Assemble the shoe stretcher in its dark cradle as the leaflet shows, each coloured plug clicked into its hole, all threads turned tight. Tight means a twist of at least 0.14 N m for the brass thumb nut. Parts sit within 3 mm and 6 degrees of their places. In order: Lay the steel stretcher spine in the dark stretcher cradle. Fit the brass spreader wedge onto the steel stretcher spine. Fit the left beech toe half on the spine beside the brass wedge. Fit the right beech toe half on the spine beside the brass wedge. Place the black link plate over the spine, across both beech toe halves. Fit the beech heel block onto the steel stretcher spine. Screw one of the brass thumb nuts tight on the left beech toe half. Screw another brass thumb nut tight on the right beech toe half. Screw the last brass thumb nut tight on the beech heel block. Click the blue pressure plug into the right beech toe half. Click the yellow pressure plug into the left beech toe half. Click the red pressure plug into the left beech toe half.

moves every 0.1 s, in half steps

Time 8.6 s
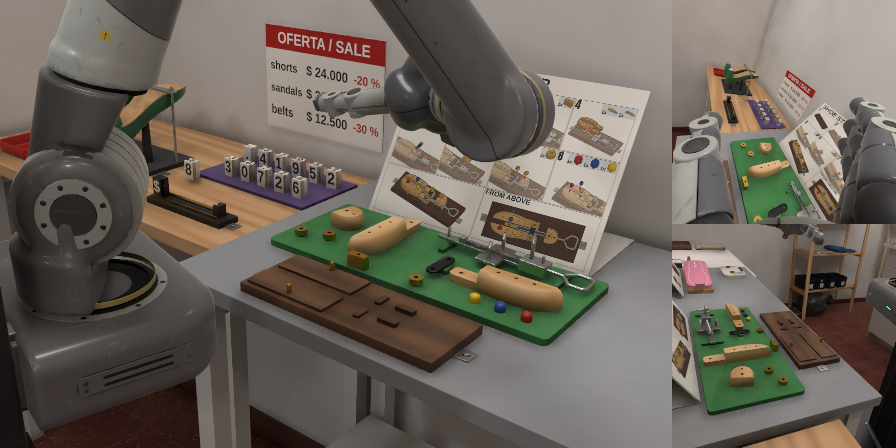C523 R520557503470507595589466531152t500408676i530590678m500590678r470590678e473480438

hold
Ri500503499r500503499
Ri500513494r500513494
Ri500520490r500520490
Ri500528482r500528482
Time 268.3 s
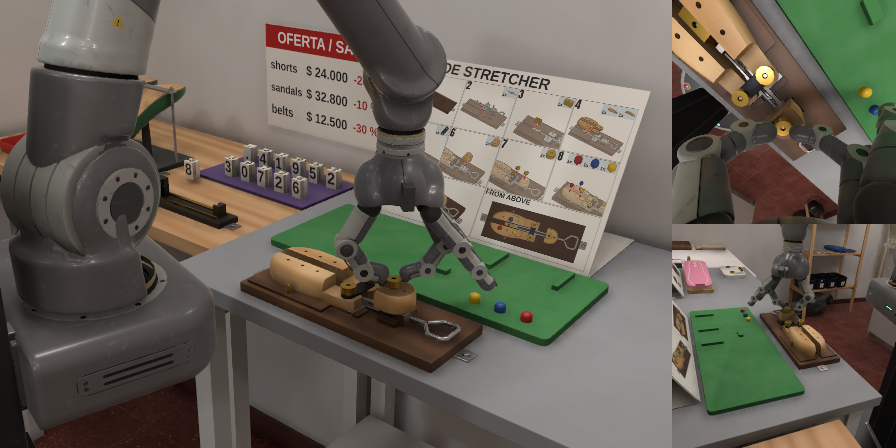C523 R522621485500600500600500501013t500480658i530615665m500516659r470615665e460479457

R499500497500602500500t500505498i500492506m500493498r500493505
R499502497500600500500i500492505m500493497r500493505
R498502499500600500500t500506498i500493504r500493504
R498502499500602500500i500495503
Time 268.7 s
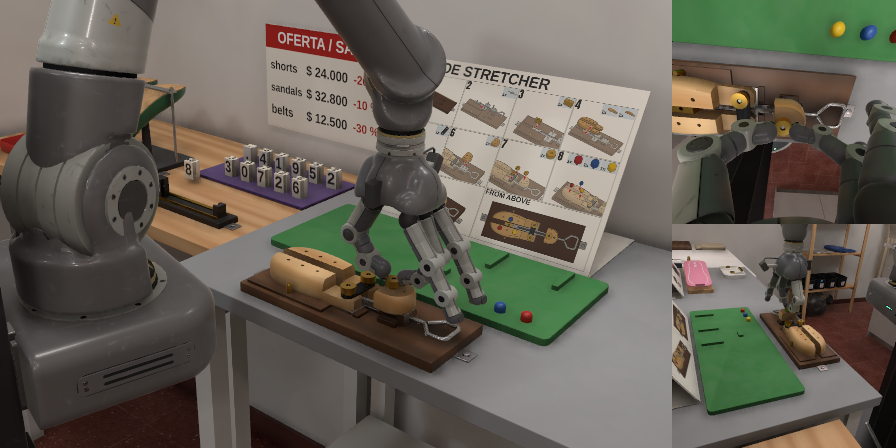C523 R522621485500600500572500430013t500480658i530605671m500516660r470606671e459480460

R498502499498604499500i500493504
R498502499498606499500r500495502
R498502499500606500500r500494503e484506525
R498502499500606500500
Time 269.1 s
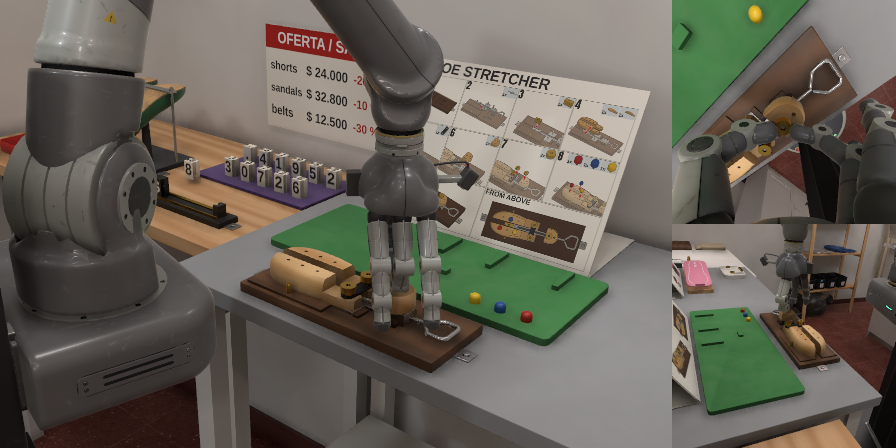C523 R521621484500600500498500400013t500480658i530600674m500516660r470600674e456480464

R498502499500606500500i500498501r500494503
R498502499500608500500
R497502501500608500500
R497502501499586502500
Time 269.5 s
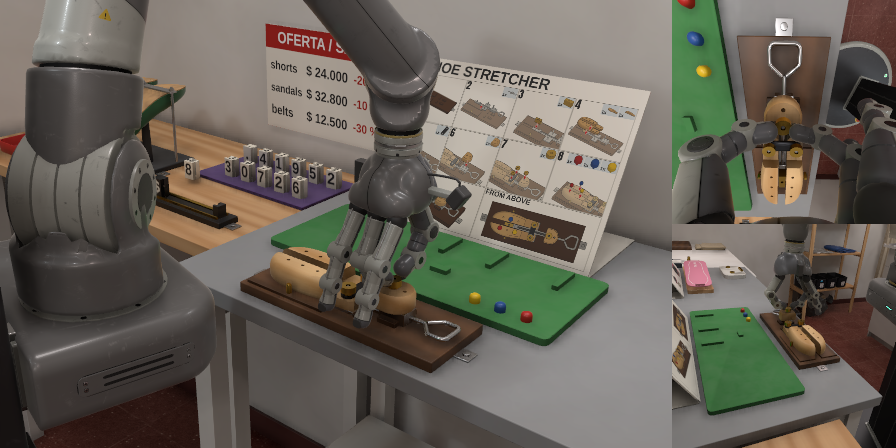C523 R521621485500600500427501432013t500480658i530599675m500516660r470595676e452482470

R497502501499542502500
hold
hold
R498502499500496500500t500504498i500499500m500494498
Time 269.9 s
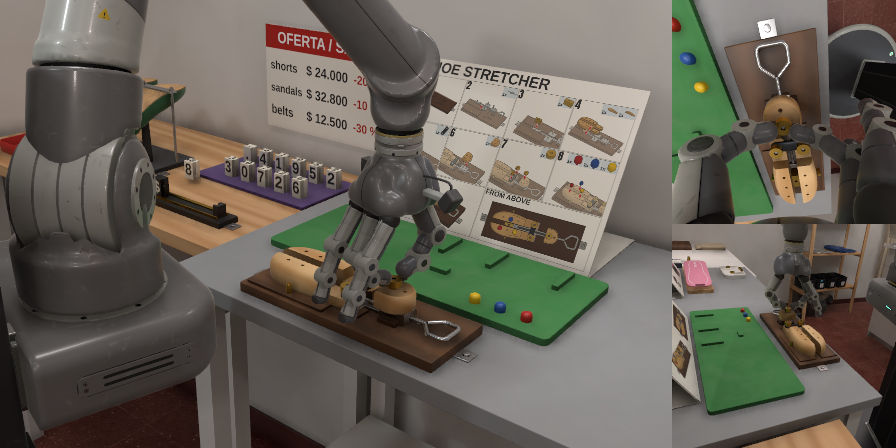C523 R521621485500600500420500440013t500480658i530598675m500516660r470595676e451483472

R499502497500488500500t500502499m500498499
R499502497500454500500t500499500i500501500m500501500
R499502497500420500500t500498500i500501500m500502500
R499502497500402500500t500496500m500504500
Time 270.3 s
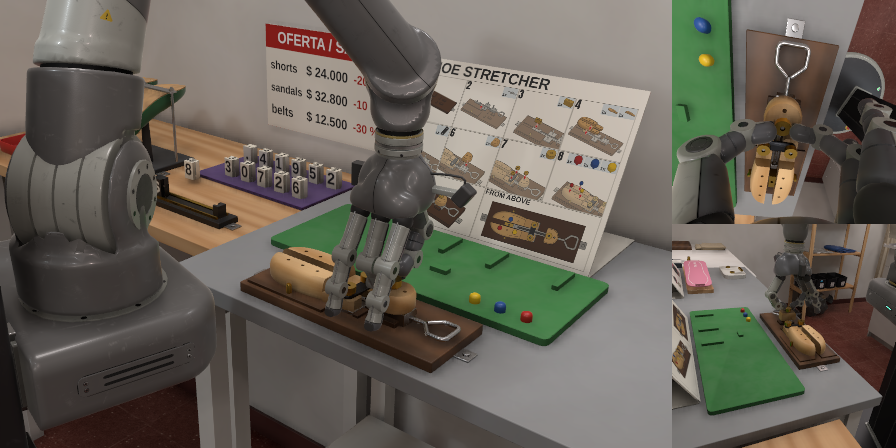C523 R521621484500600500451500413015t500479658i530599675m500517660r470595676e453482469

R499500497500398500500
R500500500500396500500
R502500501500398500500i500501499r500502499
R502500501500398500500t500501500i500513492r500515492
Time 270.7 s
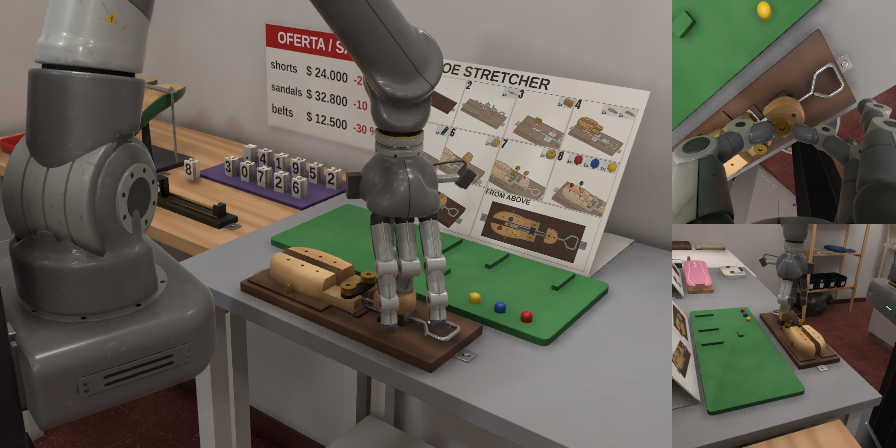C523 R521621484500600500527500404021t500476658i530599675m500520660r470596676e456480463

R502498501500398500500i500515490r500517491
R502498501500398500500i500516490r500516490
R502500501500398500500i500515489r500514490
R502500501500400500500i500512491r500511491
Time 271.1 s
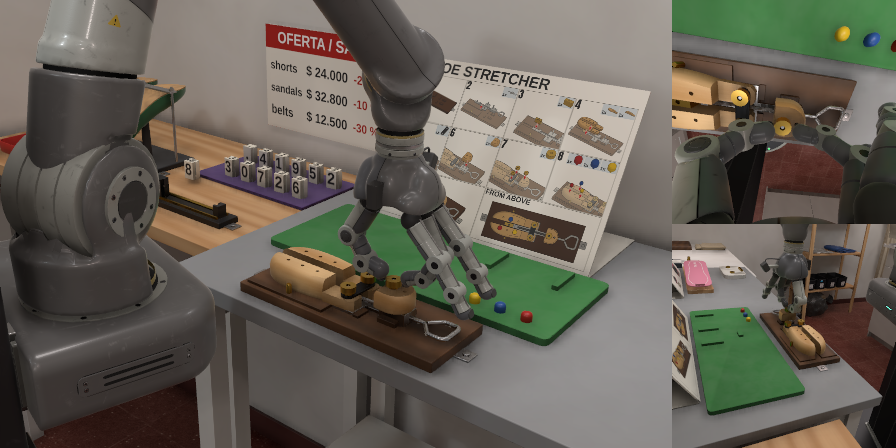C523 R522621484500600500588500452020t500477658i530619662m500520660r470616664e459480459

R500500500500400500500r500510492
R500500500499400502500r500506495
R500500500499400502500i500501499r500504497
R499500502500398500500i500501499
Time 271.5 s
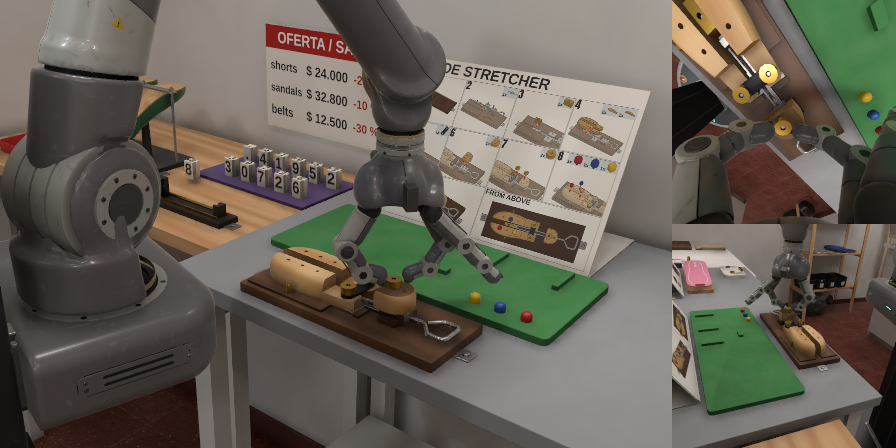C523 R522621485500600500596500527020t500477658i530624658m500520660r470625657e461479457

R499500502500406500500
R500500500500442500500
hold
hold
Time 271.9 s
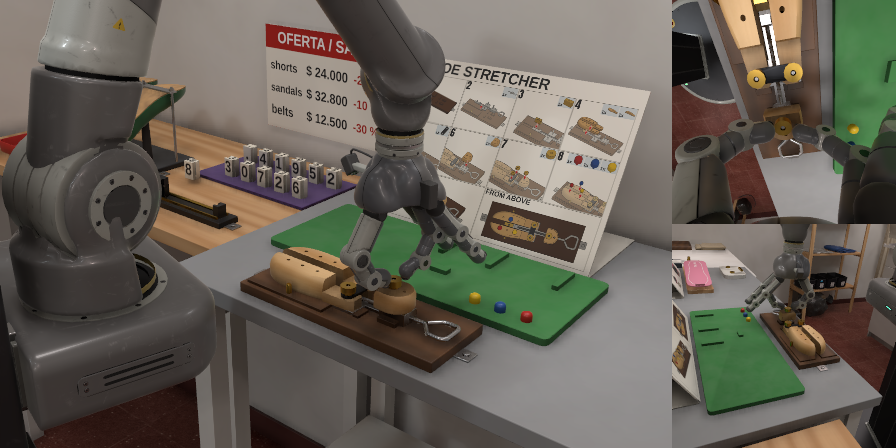C523 R522621485501600500580500560020t500477658i530623658m500520660r470625657e461479455

Rt500504500m500496500
Rt500505500m500495500
Rt500505500
Rt500499500m500499500
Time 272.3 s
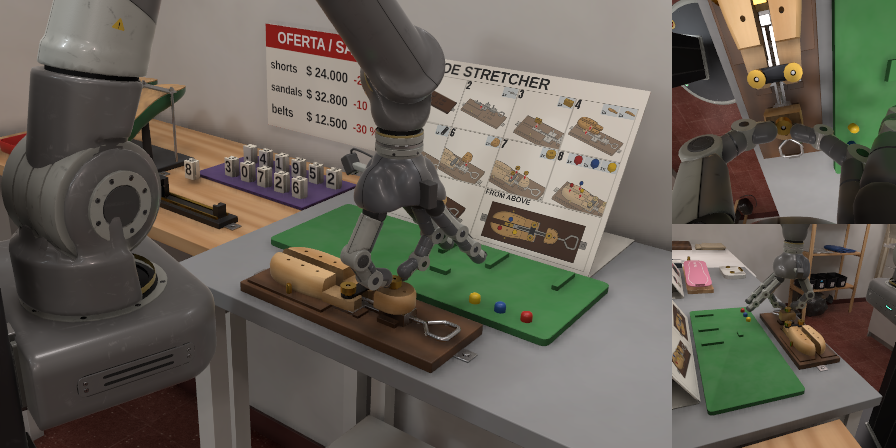C523 R522621485501600500581500559014t500480659i530623658m500518661r470625657e461479455

Rt500502498i500500499m500495497r500499501
Ri500499501r500497502
R500500500500506500500t500503498i500498501m500495498r500496503
R500500500500534500500
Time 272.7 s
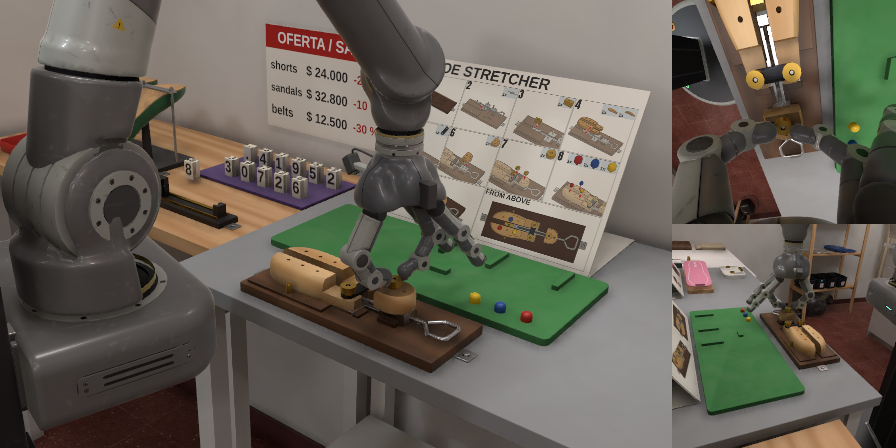C523 R522621485501600500584500555014t500480658i530620661m500517660r470621660e461479455

R500500500500566500500i500499500r500495504
R500500500500580500500i500497503
R500500500502580501500
R501500498500580500500
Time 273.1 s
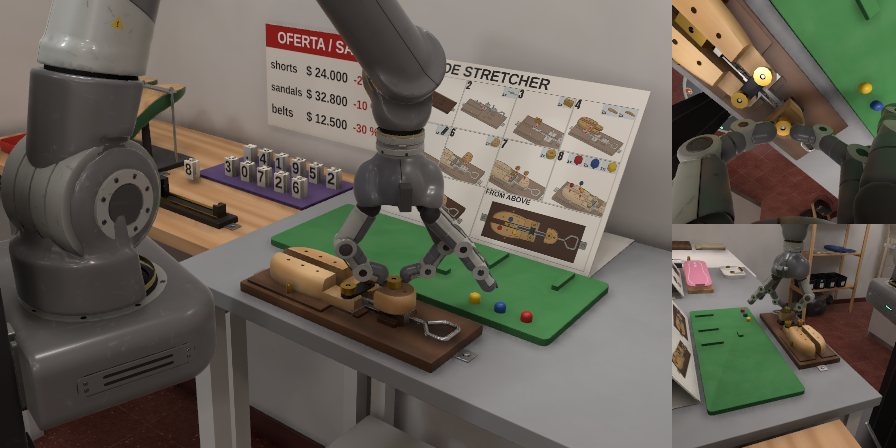C523 R522621485500600500600500498014t500479658i530619662m500517660r470617663e461479456

R499500497500582500500t500505498i500499500m500494497r500497502
R500502500500582500500e491502515
R500502500500580500500t500506497i500501499m500492496r500496503
R500500500500580500500i500502498m500492496
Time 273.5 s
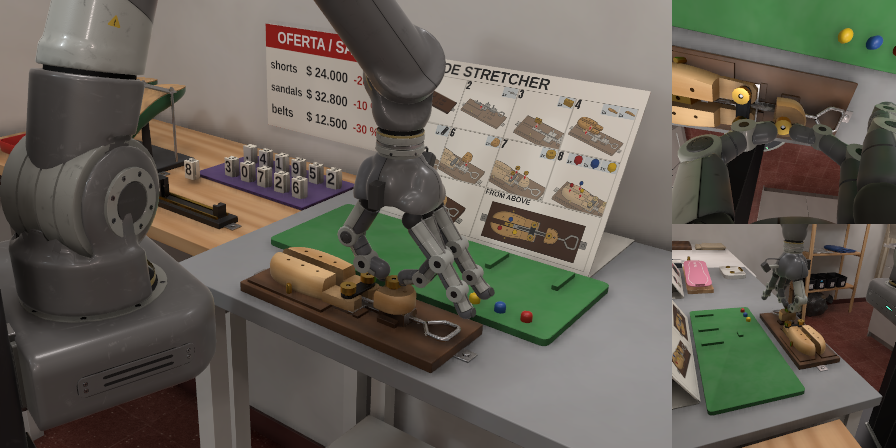C523 R521621484500600500580500440013t500480658i530614666m500516660r470614665e459480459

R501500498500582500500t500506497m500491496r500497502
R501500498500582500500t500507496i500503498m500490495r500497502
R500500500498580499500t500508496i500503498m500489495r500497502
R498502499498580499500r500497502
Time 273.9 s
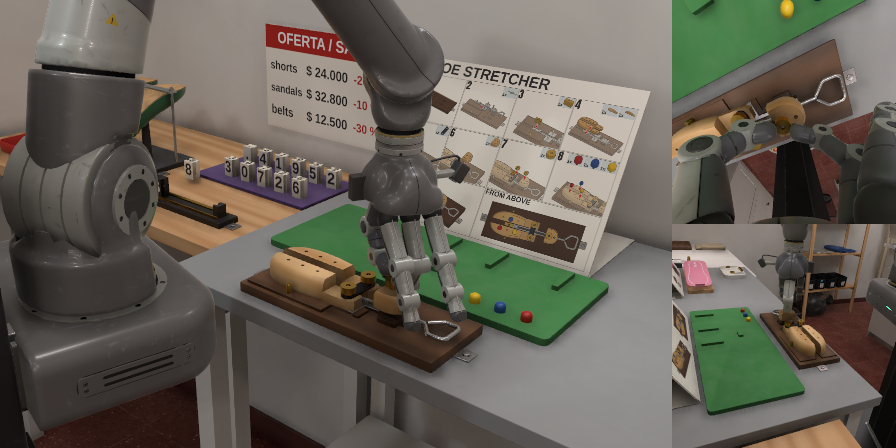C523 R521621484500600500530500405014t500479658i530614666m500517660r470611668e457480461

R499502497500582500500t500509495i500501499m500488494r500497502
R499502497500582500500t500509495m500487493r500497502
R500502500500576500500
R500502500500546500500t500510494i500497502m500487492r500497502
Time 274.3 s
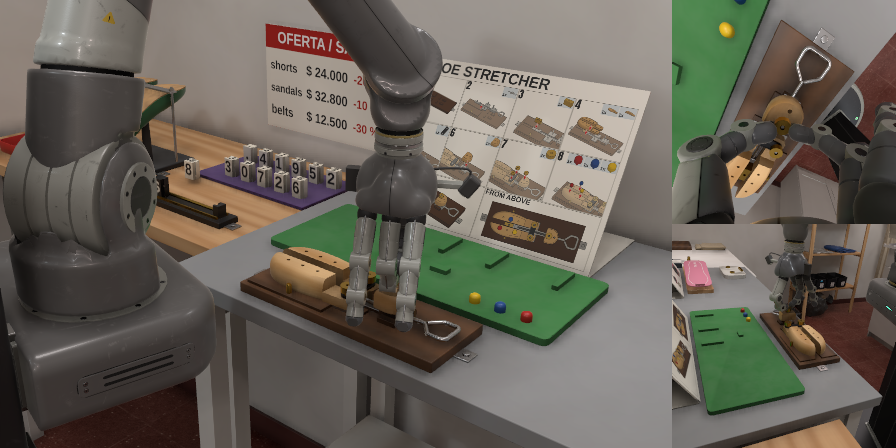C523 R521621484500600500473500404013t500480658i530614666m500516660r470608670e455481465

R499502497500516500500t500511494i500496503m500486492r500497502
Ri500495503m500485492r500496502
Rt500512493i500496503m500484491r500496502
R499502497500502500500e498502511
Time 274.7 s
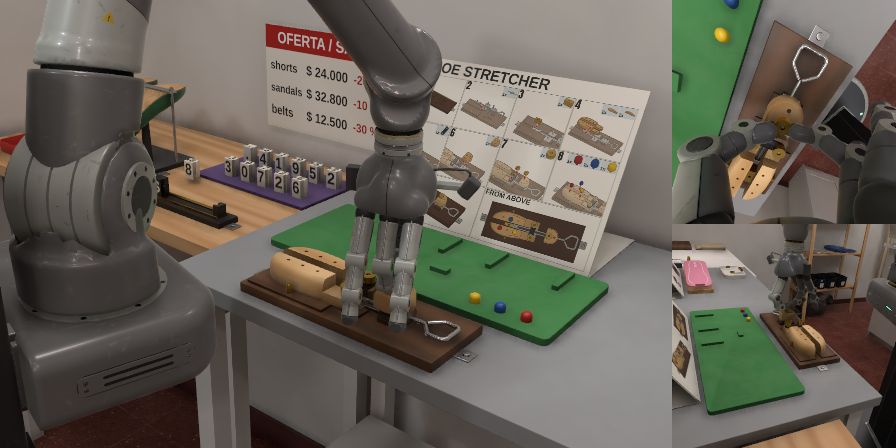C523 R521621484500600500470500404013t500480658i530610669m500516660r470603672e455481465

R499502497500516500500t500513493i500496502m500483490r500497501e496502514
R499502497497530501500t500513492i500498501m500482489r500497501
R499502497499536502500
R499502497500534500500t500514492i500496502m500480489r500498502
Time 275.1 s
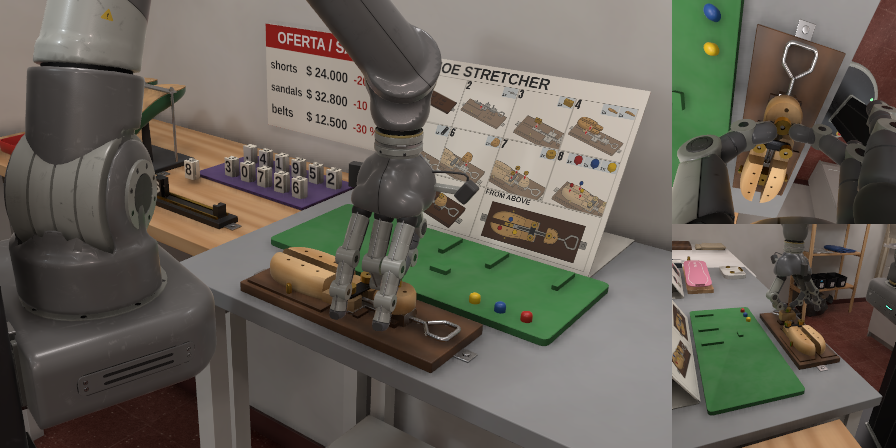C523 R521621484500600500451500413013t500479659i530607670m500516660r470600673e454481468

R499502497500522500500
Rt500515491i500495503m500479487r500497502
Ri500494503r500496502
hold
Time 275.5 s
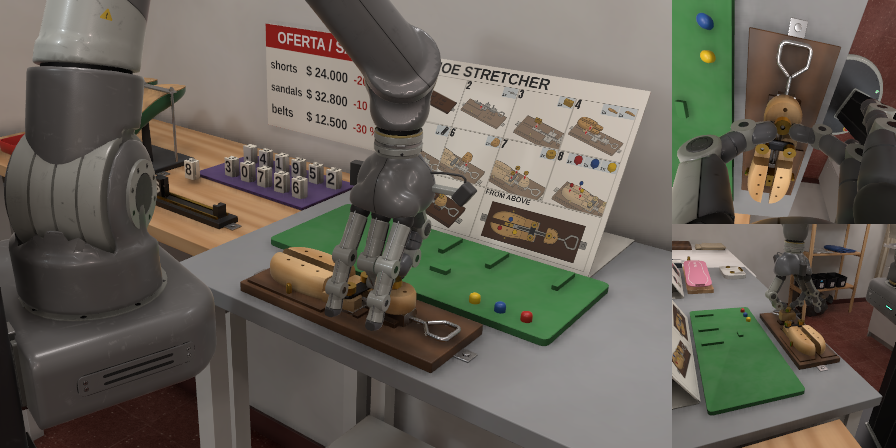C523 R521621484500600500446500416014t500479659i530600674m500516660r470597675e453481468

R500500500500500500500
Ri500496501r500498501
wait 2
R501500498500500500500t500513492i500499501m500481489
R500502496500492500500t500506497m500492496
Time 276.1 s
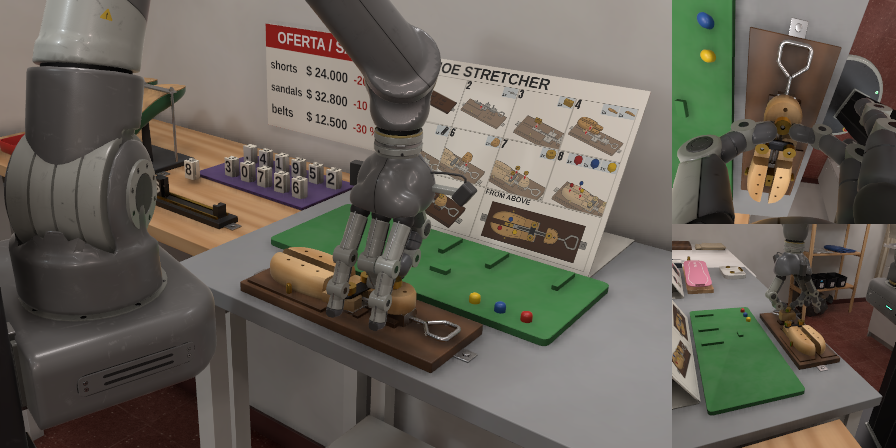C523 R521621484500600500447500415014t500480659i530595676m500516660r470595676e453481468

R500502496500462500500t500499500i500501500m500501500r500501500
R502502497498432499500t500498500m500502500
R501502498500416500500t500496500m500504500
R498500499499410502500t500496500m500504500
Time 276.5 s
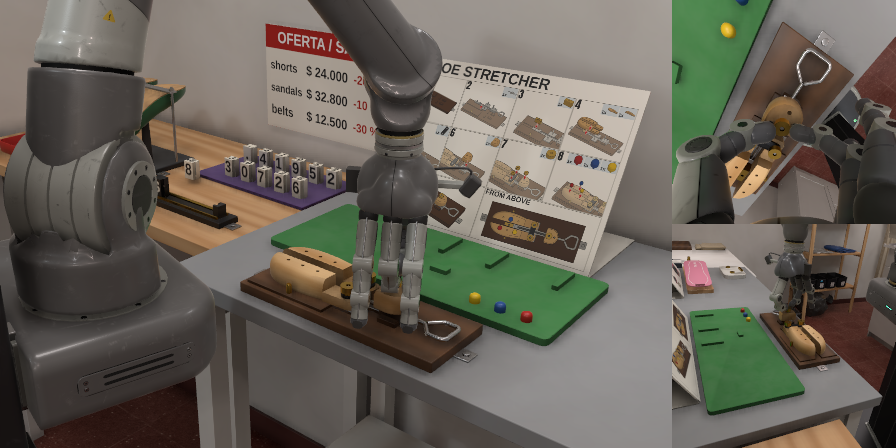C523 R521621484500600500488500401016t500478658i530596676m500517660r470597676e455480465

R500500500499410502500m500503500r500499500
R502500501500410500500t500498500
R502500501500410500500t500501500i500512494r500512493
R500500500500410500500i500517490r500517490
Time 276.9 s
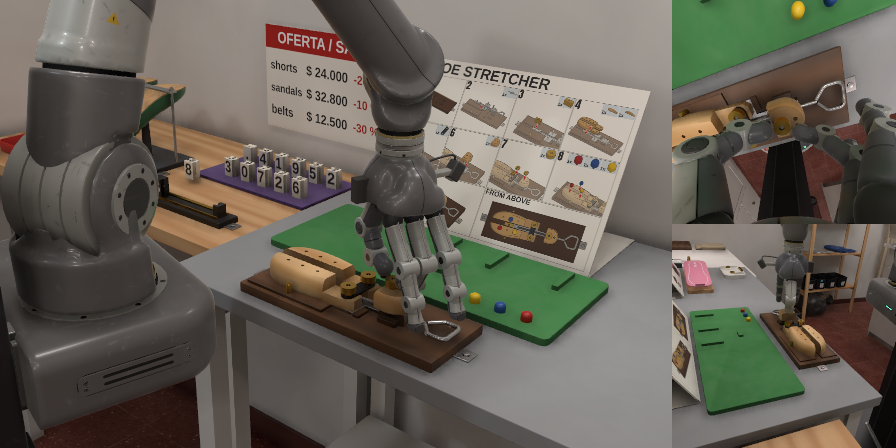C523 R521621484500600499555500416022t500475658i530598675m500520660r470597675e458480461

R502500501500410500500i500520487r500517490
R502498501502410501500i500515489r500516489
R500498500502410501500t500501499i500512491r500513490
R500500500500418500500i500508494r500510492
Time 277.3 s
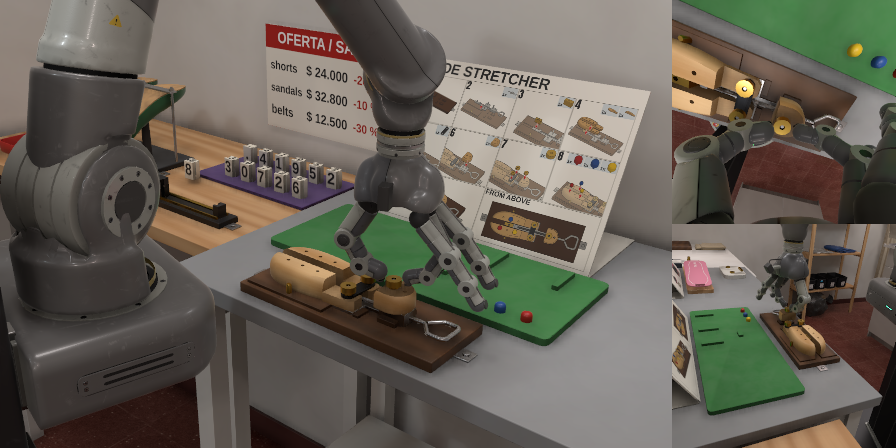C523 R522621484500600500596500471021t500476658i530619661m500520660r470618662e460479458

R500500500500450500500i500505496r500506495
R500500500500484500500
Ri500501499
Rt500504500i500501499m500496500r500501499
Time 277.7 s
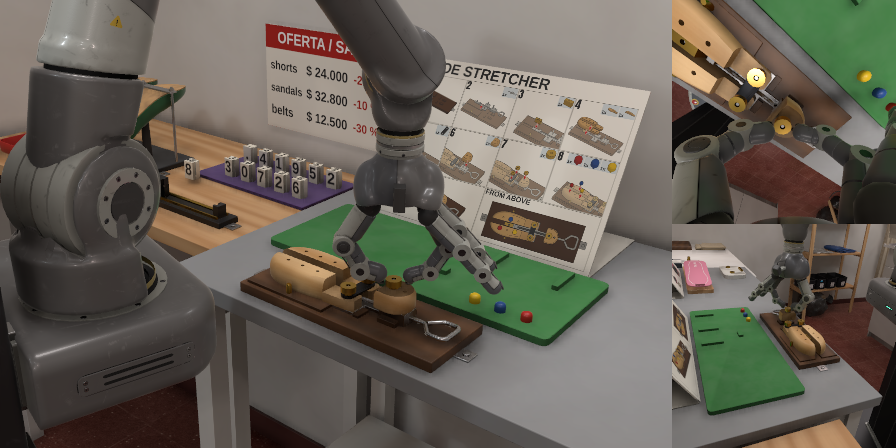C523 R522621484500600500600500493020t500477658i530624657m500520660r470624657e460479457

Rt500505500m500495500
Rm500495500
Rt500499500m500495500
Rt500502499i500500501m500496498r500499501
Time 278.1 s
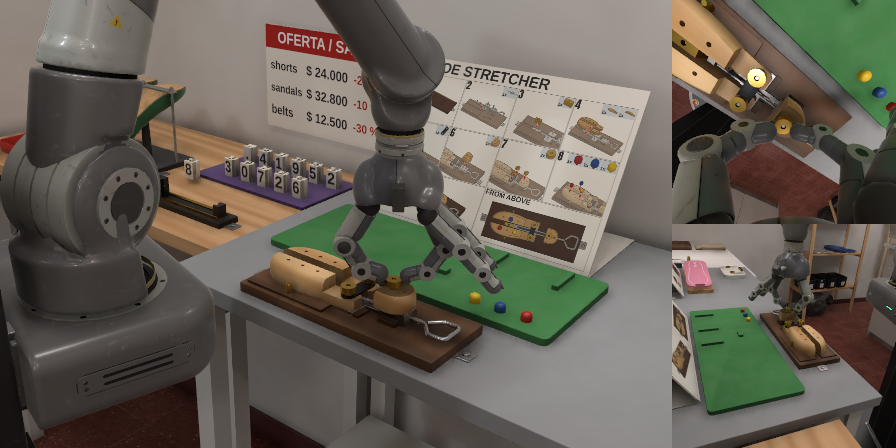C523 R522621484500600500600500493014t500479658i530625657m500516661r470625657e460479457

Rt500507496i500494505m500487493r500494505
Rt500513493i500493506m500481488r500493506
Rt500514492i500490508m500478486r500493506
R500502500500504500500t500515492i500493505m500477486r500492506
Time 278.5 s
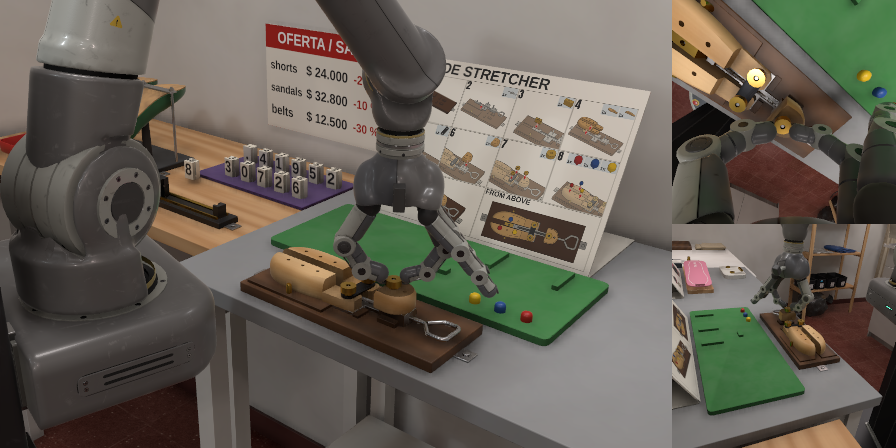C523 R522621484500600500600500492014t500479658i530613667m500516661r470618663e460479457

R500502500500532500500i500496503r500492506
R500500500500564500500i500498501r500492506
R500502500500578500500r500492505
R500502500500578500500t500515491i500501499r500492505
